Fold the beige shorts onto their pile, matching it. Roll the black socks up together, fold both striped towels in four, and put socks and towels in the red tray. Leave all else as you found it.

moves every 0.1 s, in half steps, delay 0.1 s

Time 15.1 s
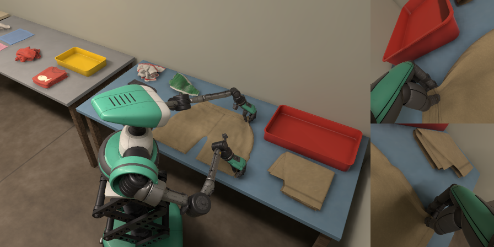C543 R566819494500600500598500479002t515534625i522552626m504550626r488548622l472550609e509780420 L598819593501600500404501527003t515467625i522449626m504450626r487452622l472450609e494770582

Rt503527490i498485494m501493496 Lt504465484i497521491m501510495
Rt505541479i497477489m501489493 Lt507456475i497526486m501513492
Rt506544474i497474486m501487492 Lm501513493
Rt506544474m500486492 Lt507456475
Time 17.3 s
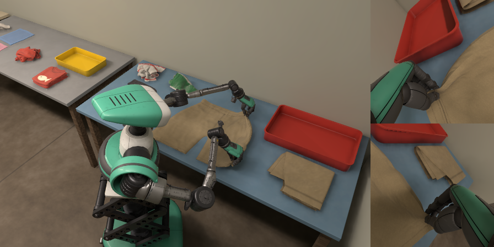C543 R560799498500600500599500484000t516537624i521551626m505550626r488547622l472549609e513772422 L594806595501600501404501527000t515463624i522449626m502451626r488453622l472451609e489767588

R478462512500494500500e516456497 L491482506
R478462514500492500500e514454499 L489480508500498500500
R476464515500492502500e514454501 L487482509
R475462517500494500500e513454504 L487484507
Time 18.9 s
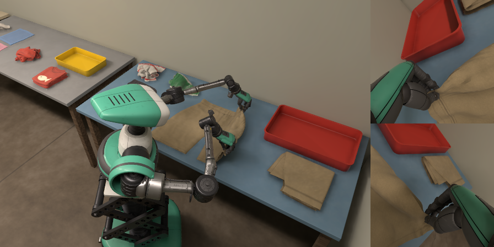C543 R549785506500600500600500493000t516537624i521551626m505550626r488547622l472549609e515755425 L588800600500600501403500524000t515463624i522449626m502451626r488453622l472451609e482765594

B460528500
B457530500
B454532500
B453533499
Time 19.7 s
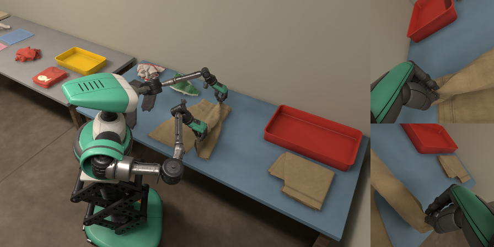C543 R515785529500600500600500492000t516537624i521551626m505550626r488547622l472549609e481755447 L553800623501600501403501524000t515463624i522449626m502451626r488453622l472451609e449765617

B473519500
B480513500
B489508500
hold
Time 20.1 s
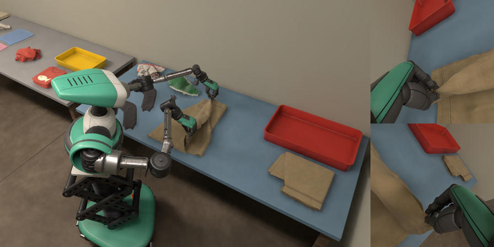C543 R503785537500600500600500493000t516537624i521551626m505550626r488547622l472549609e469755455 L541800631501600500403501524000t515463624i522449626m502451626r488453622l472451609e437765625

hold
hold
hold
hold
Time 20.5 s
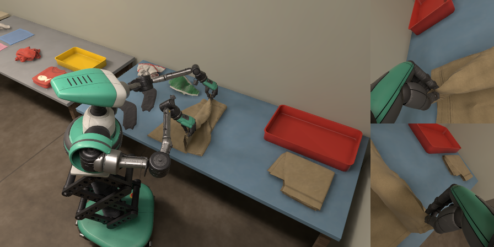C543 R503785538500600500600500492000t516537624i521551626m505550626r488547622l472549609e468755456 L541800631500600501403500524000t515463624i522449626m502451626r488453622l472451609e436765626

hold
hold
hold
hold
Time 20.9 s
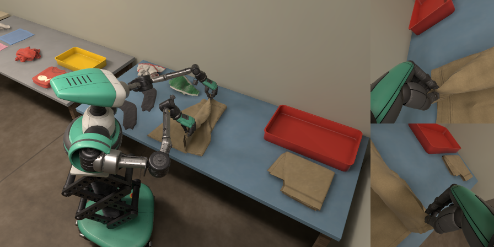C543 R502785538500600500600500493000t516537624i521551626m505550626r488547622l472549609e468755456 L540800632501600501403501524000t515463624i522449626m502451626r488453622l472451609e436765626

R467500520499498496500e504474509 L498500500499500496500
R436502541500494492500e506452523 L496500501499500494500
R420504552500492490500e505452536 L494502503497500493500
R424508549500492492500e502460542 L495504505496500491500
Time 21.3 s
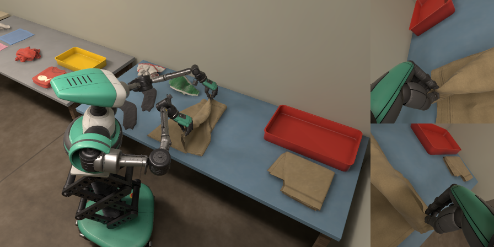C543 R497785541503600500600497494000t516537624i521551626m505550626r488547622l472549609e469750458 L540800631502600500403502524000t515463624i522449626m502451626r488453622l472451609e435765626

R427512546499494492500e499476547 L494508503496500491500
R429516544500494492500e496488552 L494510501498500490500
R433518543500492492500e494492552 L493510503499500492500
R434520541500492492500e492494552 L493512503497502493500
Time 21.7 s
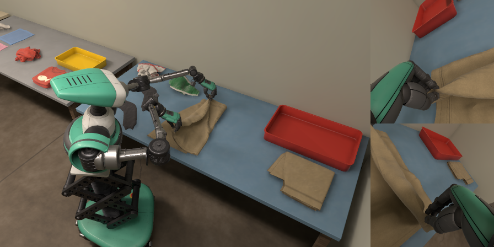C543 R482788551509600500600491499000t516537624i521551626m505550626r488547622l472549609e469745467 L540801632509600498403509524000t515463624i522449626m502451626r488453622l472451609e431767628

R438522540500494492500 L493514505496502491500
R440528538500496490500 L491514506496500489500
R444538537500496488500 L489520504498500488500
R446546535502496487500e479548553 L489524504497500486500
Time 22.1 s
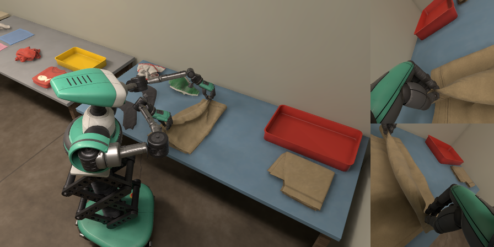C543 R470793559516599501599484503000t516537624i521552626m505550626r488547622l472549609e467745478 L539804633515599496404516524000t515463624i522449626m502451626r488453622l472451609e426769630

R447556532502496487500e474572548 L487528507495500487500
R449566530502496487500e468586545 L485530509495500487500
R453572529501496486500e459590540 L485532509497500486500
R456572527501498486500e455588531 L485532509498500488500
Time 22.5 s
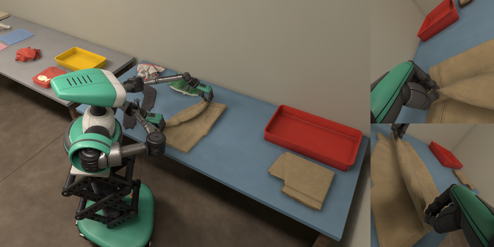C543 R460804566524597501597476505000t516537624i521552626m505550626r488547622l472549609e462757488 L537810634524597494406525524000t515462624i522449626m502451626r488453622l472451609e420771632

R470548516e467558518 L489522506499500492500
R487520507e487524507
Re500504500
hold
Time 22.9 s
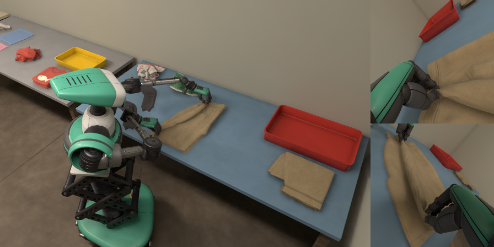C543 R454814570531595502595469506000t516537624i521552626m505550626r488547622l472549609e455769493 L535814636530595493408531523000t515462624i522449626m502451626r488453622l472451609e416773632

R500498498
L500498500
hold
Rt505542476i497474486m500486492 Lt506459477i496527486
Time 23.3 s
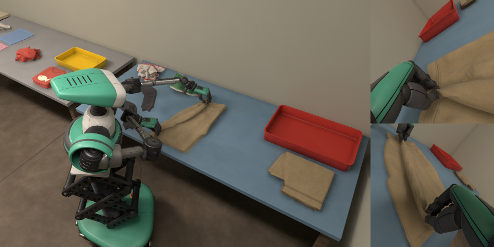C543 R454814570530595502595469506000t516537624i521552626m505550626r488547622l472549609e456769492 L535814636530595493408531523000t515462624i522449626m502451626r488453622l472451609e416773632

R498500500t503528486i499486493m499496496r499508501l498508502e496508499 L498500500t504472487i498515493m503505496r500495500l497492502
R496500501t500499499i500510500m499517501r499520502l497523502e494514499 L496502501t500502499i499490500m501485500r498476502l497477502
R494502501t499476501i500529501m500527500r499530501l500530500e492518500 L492502501t499525501i500472500m501475500r499468501l500470500
R492502501t498469501i498524499m501524499r500526499e492518500 L492502501t499530501i499470499m501472500r500477499l503475498
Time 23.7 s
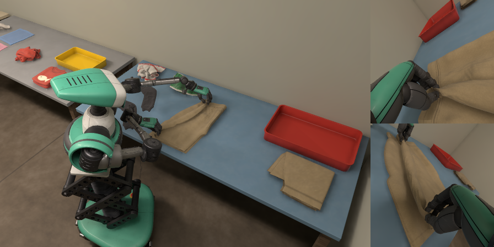C543 R454814570530595502595470506005t516539623i523558626m504560626r486561624l470565612e455770492 L534814636530595493408531523005t515462623i522443626m503442626r486438623l469436612e416773632

R494500503t499476500i498520498m500516498r501515498l502511499e490516500 L494500503m501481499r502491498
R494500503t500492499i499507498m500508499r501506498l501506499e490516500 L494500503t500508499i499493499m501491499r501494499l501494499
R494502501t500499500l501504499e492516500 L493500503
R494502501e492516500 L492502501t500499500i500501500
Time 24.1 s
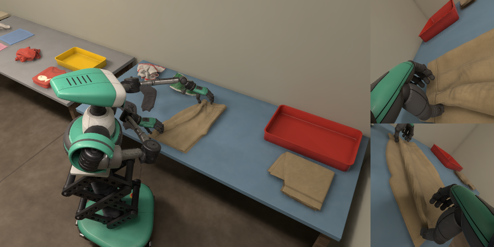C543 R453814570530595502595470506056t515511624i521582625m504582625r487581622l472583610e453774492 L533815636530595493408531523057t515489624i521417625m504418625r488420622l472416609e415773633

R494502501e496508501 L492502501
R494500503e499498504 L494500503
R494502503i500500501m500500501e501494506 L493500503
R494500503e501494506 L493500503
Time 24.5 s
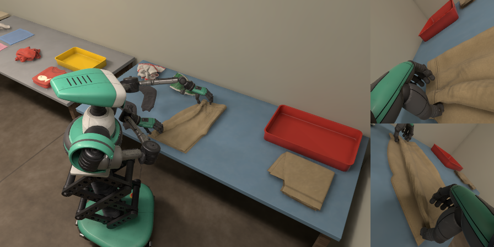C543 R452815571530595502595470506056t515511624i521582625m504582625r487582621l472584609e452775493 L532815637530595493408531523056t515489624i521418625m504418625r487418622l472416609e413773634

R494502501e501494504 L492500501
R494500501 L494500501
R494500501 L494500501
R494502501 L492502501
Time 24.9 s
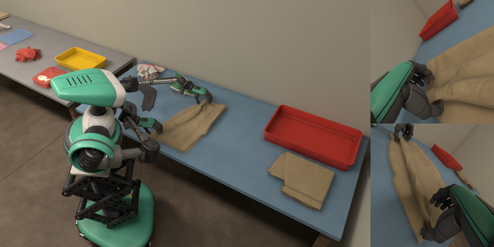C543 R451815571530595502595470506056t515511624i521582626m504582626r487582621l472584609e452774494 L530815637530595493408531524056t515489624i521418625m504418625r487418622l472416609e412772634

R494502503e501492506 L493500503
R494502503 L494500503
hold
L498500500
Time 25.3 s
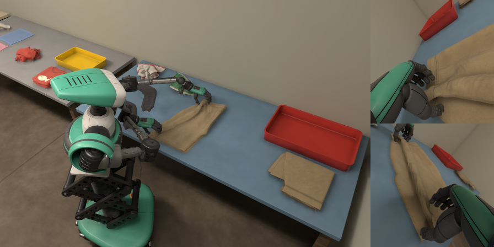C543 R449815572530595502595469506056t515511624i521582626m504582626r487582621l472584609e452773495 L529815638530595493408531524056t515488624i521418625m504418625r487418622l472416609e411772635

hold
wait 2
R505488495500500498500e511474502 L500488500t500506500i500495500m500495500r500494500l500494500
R511476492499500496500e521456502 L500476502t500510500i500490500m500490500r500490500l501493499
R518470488501500494500e524454497 L498468502
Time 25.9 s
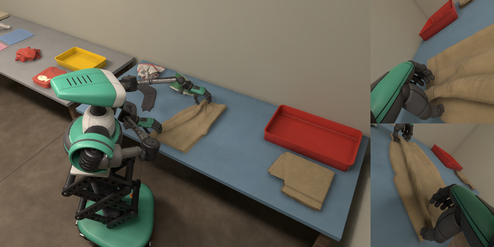C543 R450814571531595502595469506056t515511624i521582626m504582626r487582621l472584609e453772495 L529814638530595493408531523062t515491624i521415625m504415625r487415622l472411609e411771635

R523472483e523470483 L498472500l500496499
R538474473500498498500e523494461 L498472500501500506500
R552476464498496502500e525518436 L495474497502500512500
R567480455499494504500e521538419 L495480493503500514500
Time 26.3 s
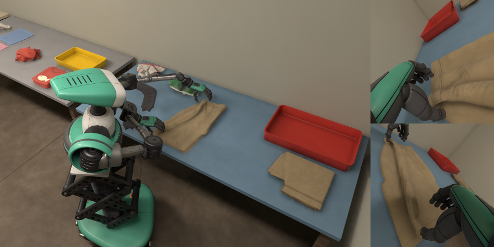C543 R456808567533594502594467507056t515511624i521582626m504582626r487582621l472584609e457766492 L529809638528596493407528524075t515498624i521408625m504408625r487408622l473407608e411768636

R575478447499494506500e517540407 L491484487503500514500
R581476442498488509500e521518398 L483492475503500516500
R582472438498482513500e526492391 L472496459505500515500
R583466433497478515500e525474385 L457500437503500516500
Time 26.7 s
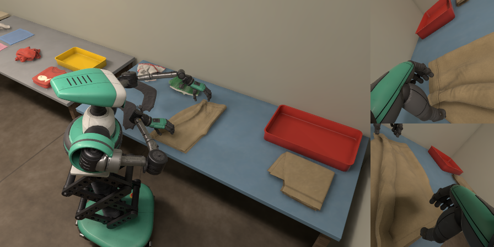C543 R471804557528596503595472514056t515511624i521582626m504582626r487582621l472584609e461772474 L526806635517598495405518524075t515498624i521408625m504408625r487408622l473407608e412765637

R585464431497478515500e515470385 L448500420503500514500
R583464431497478515500e504474393 L442500411503500514500
R577468434497478517500e494486405 L442502409503500514500
R568472442495478515500 L451502422503500516500
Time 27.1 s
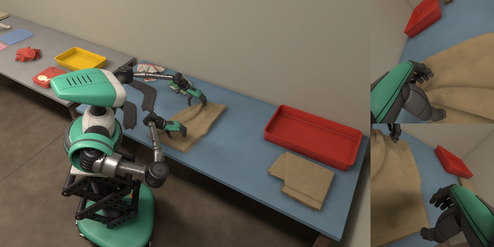C543 R487797543516599504594483529056t515511624i521582626m504582626r487582621l472584609e465767452 L515807619508600499403508524075t515498624i521408625m504408625r487408622l473407608e406758640

R560478452497480515500 L460504438503502514500
R550482464498484511500 L471510457500502510500
R541486472499490506500 L478516470
R534488477498492502500 L483522477
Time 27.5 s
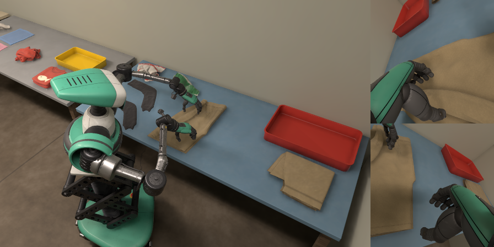C543 R498793534507600504591492542056t515511624i521582626m504582626r487582621l472584609e463764439 L507808608500600500403500525075t515498624i521408625m504408625r487408622l473407608e404755641

R529492480498494502500 L486528482
R524494485498494502500 L491536485
R516496489498494502500 L494538491
R509496494 L495526495
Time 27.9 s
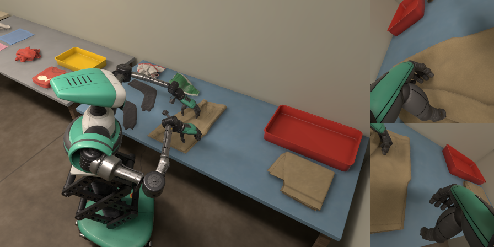C543 R504791530505600503589494546056t515511624i521582626m504582626r487582621l472584609e463763436 L505815604500600500403500525075t515498624i521408625m504408625r487408622l473407608e404755641

hold
R500498500
L500500500t501500500
hold
hold
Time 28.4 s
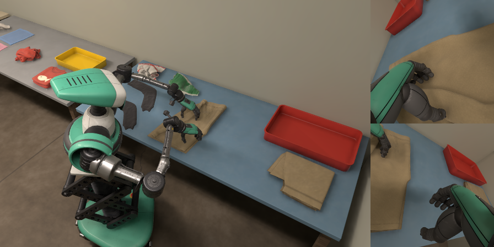C543 R504791530504600503588495547056t515511624i521582626m504582626r487582621l472584609e462762435 L505817604500600500403500525075t515498624i521408625m504408625r487408622l473407608e404756641

L496502501
L490504502
L483504505
L477502508
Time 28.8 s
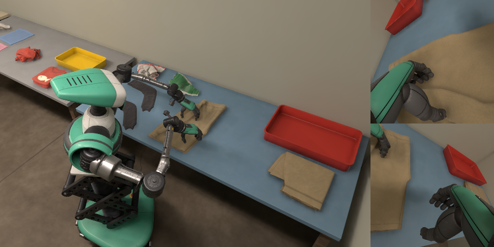C543 R505791530504600503588495547056t515511624i521582626m504582626r487582621l472584609e462762435 L504817604500600500403500525075t515498624i521408625m504408625r487408622l473407608e403756641

L472500511
L468500514
L466500517
L466500515
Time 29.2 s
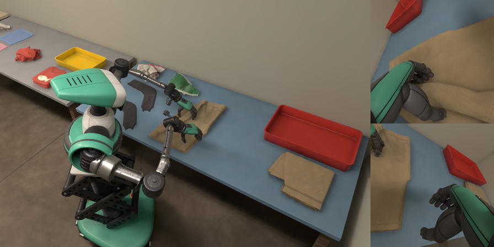C543 R505791530504600503588495547056t515511624i521582626m504582626r487582621l472584609e463762435 L499818606500600500403500525076t515498624i521408625m504408625r487408622l473407608e400745643

L466500515
L466498515
L466498515
L466498515
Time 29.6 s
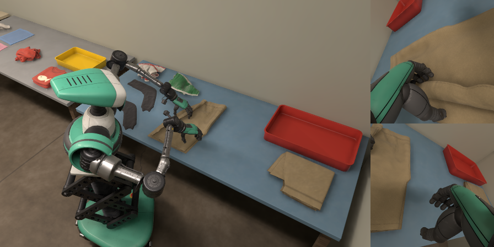C543 R505791530504600503588495547056t515511624i521582626m504582626r487582621l472584609e463762435 L492818609500600500403500525076t515498624i521408625m504408625r487408622l473407608e399732642

L466500515
L466500515
L466498515
L466498515
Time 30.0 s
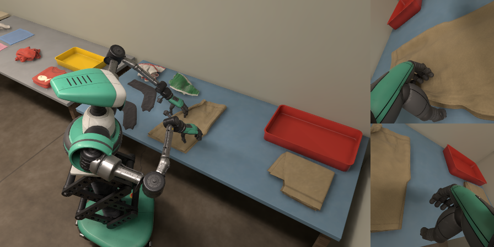C543 R505791530504600503588495547056t515511624i521582626m504582626r487582621l472584609e463762435 L486818612500600500403500525076t515498624i521408625m504408625r487408622l473407608e397722640

L468498514500498500500
L468500514
L468500514
L466500515e491470487
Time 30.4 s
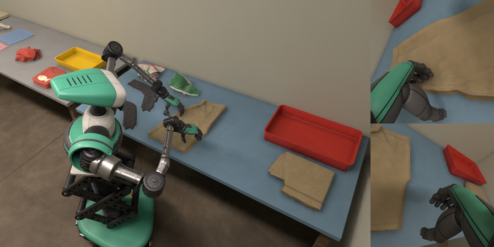C543 R504791530504600503588495547056t515511624i521582626m504582626r487582621l472584609e463762435 L479818615500600500403500524076t515498624i521408625m504408625r487408622l473407608e394715637

L466500513e484480491
L468498514e473492495
L468500514
L470500512
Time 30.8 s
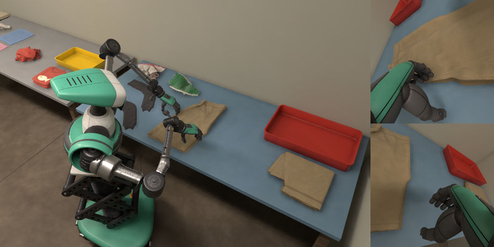C543 R505791530504600503588495547056t515511624i521582626m504582626r487582621l472584609e462762435 L473818618500600500403500524076t515498624i521408625m504408625r487408622l473407608e391711636

L481500506
hold
hold
L502494502
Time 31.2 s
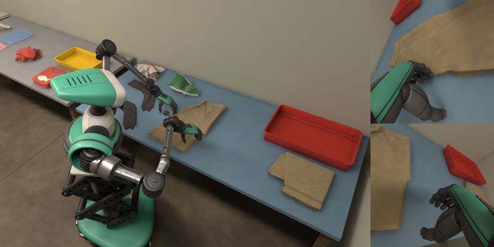C543 R504791530505600503588495547056t515511624i521582626m504582626r487582621l472584609e462762435 L468818619500600500403500524076t515498624i521408625m504408625r487408622l473407608e386711635

L515466505
L530440511
L543438514
L550456515500502500500
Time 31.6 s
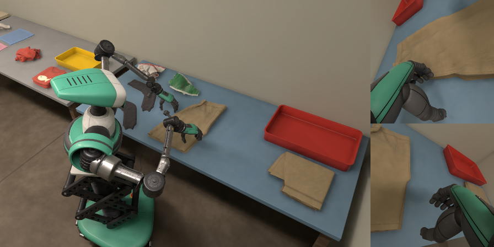C543 R505791530504600503588495547056t515511624i521582626m504582626r487582621l472584609e463762435 L471812620500600500403500524076t515498624i521408625m504408625r487408622l473407608e383712635

L565480518500504500500
L579494522500506500500
L592502525500506500500
L603500527502506500500
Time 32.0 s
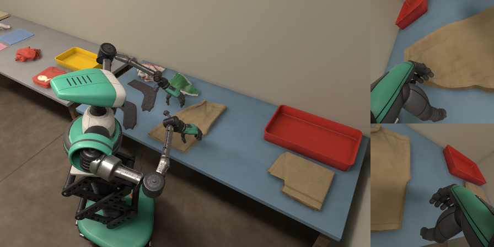C543 R504791530505600503588495547056t515511624i521582626m504582626r487582621l472584609e462762435 L484806624500600500404500527076t515498624i521408625m504408625r487408622l473407608e387720639

L611500530502508500500
L614500531502508500500
L610500530502506498500
L603500527502506498500
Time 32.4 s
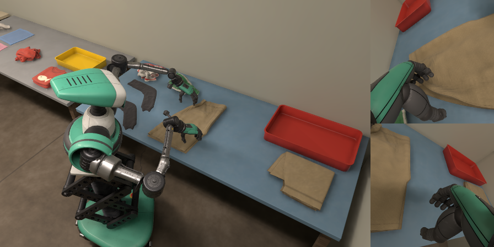C543 R504791530505600503588495547056t515511624i521582626m504582626r487582621l472584609e463762435 L505806630499600499405499532076t515498624i521408625m504408625r487408622l473407608e401744643

L590500524502506498500
L575500520504506499500
L552500517504506499500
L533504512
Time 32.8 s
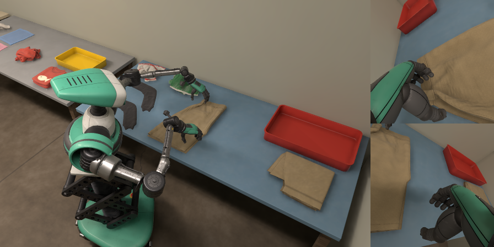C543 R505791530505600503588495547056t515511624i521582626m504582626r487582621l472584609e463762435 L523806635499600499407500536076t515498624i521408625m504408625r487408622l473407608e419762636

L520516510502502498500
L514528510
L510538508
L507540507
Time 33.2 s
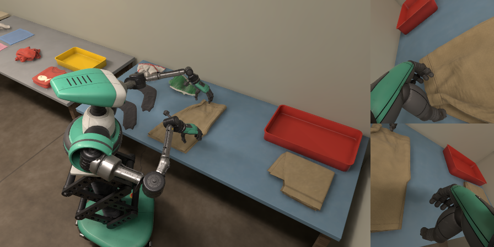C543 R504791530505600503588495547056t515511624i521582626m504582626r487582621l472584609e462762435 L528810637500600499407500538076t515498624i521408625m504408625r487408622l473407608e425765632

L503532504
L497520505
L487508509
L480502514
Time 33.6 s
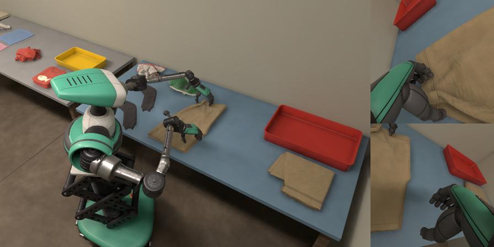C543 R505791530504600503588495547056t515511624i521582626m504582626r487582621l472584609e463762435 L529816638500600500407500537076t515498624i521408625m504408625r487408622l473407608e426767631

L477500517
L473500519
L471500520
L470498524
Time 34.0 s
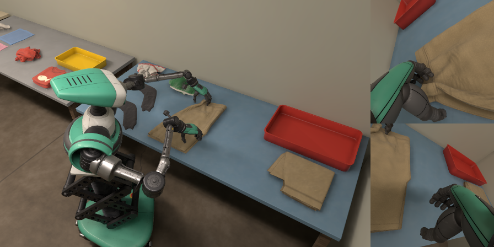C543 R505791530504600503588495547056t515511624i521582626m504582626r487582621l472584609e462762435 L525817641500600500407500538076t515498624i521408625m504408625r487408622l473407608e422767633

L470500524
L470500524
L470500524
L470500524
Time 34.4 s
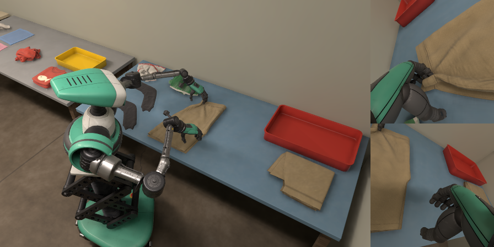C543 R505791530504600503588495547056t515511624i521582626m504582626r487582621l472584609e462762435 L519817646500600500407500538076t515498624i521408625m504408625r487408622l473407608e417765636

L472500522m500501500
L475498519
L476486513
L475472507
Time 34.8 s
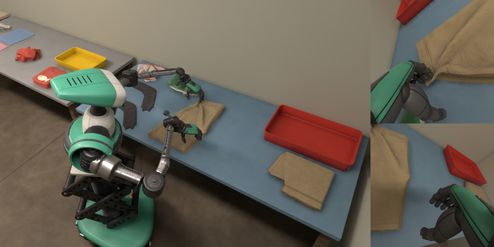C543 R505791530504600503588495547056t515511624i521582626m504582626r487582621l472584609e462762435 L513817650500600500407500538076t515498624i521408625m504408625r487408622l473407608e412762638

L473448499
L472432493500498502500
L472428483500490500500
L474434470498482500500
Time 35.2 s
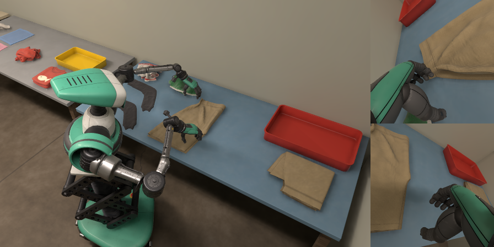C543 R505791530504600503588495547056t515511624i521582626m504582626r487582621l472584609e463762435 L508808650500600501407500537075t515498624i521408625m504408625r487408622l473407608e406755641

L469440457498474500500
L463442446498470500500e455380496
L455444433500468500500
L452448430498468498500
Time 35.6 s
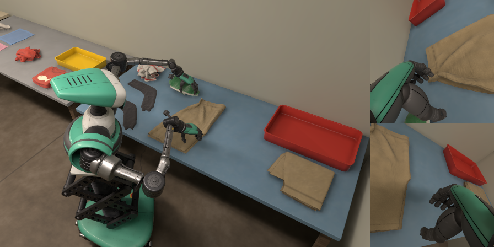C543 R505791530504600503588495547056t515511624i521582626m504582626r487582621l472584609e463762435 L502796642500600500402500522075t515498624i521408625m504408625r487408622l473407608e397733642

L466466451498480500500
L486486480498492500500
L500500498
hold
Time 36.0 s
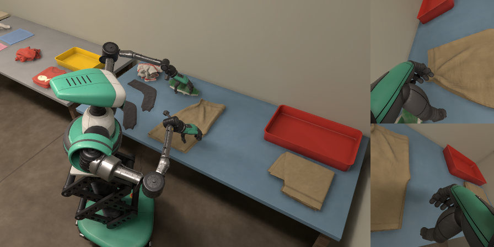C543 R504791530505600503588495547056t515511624i521582626m504582626r487582621l472584609e462762435 L496788633500600500400500507075t515498624i521408625m504408625r487408622l473407608e391717638

hold
B501498504
B503493514
B507485530
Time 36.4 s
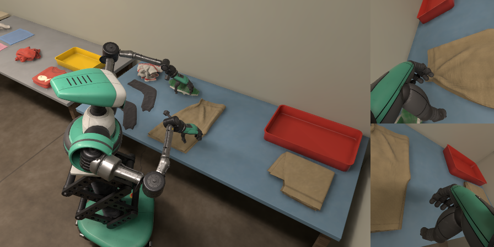C543 R504791530505600503588495547056t515511624i521582626m504582626r487582621l472584609e463762435 L496789633500600500400500507075t515498624i521408625m504408625r487408622l473407608e391718638

B512478546
B516471560
B519467569
B520464576
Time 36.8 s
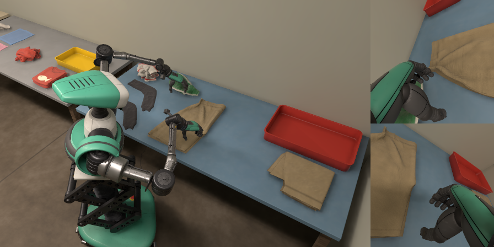C543 R506791537504600503582495557056t515511624i521582626m504582626r487582621l472584609e476762437 L485789638500600500400500496075t515498624i521408625m504408625r487408622l473407608e381718631

B521463578
B520464576
B518467569
B515472560
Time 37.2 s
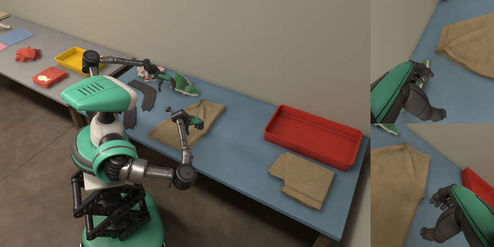C543 R508791549503600504568495573056t515511624i521582626m504582626r487582621l472584609e499762445 L466789643500600500403500475075t515498624i521408625m504408625r487408622l473407608e365718615

B512478547
B508485532
B504493515
B503495511
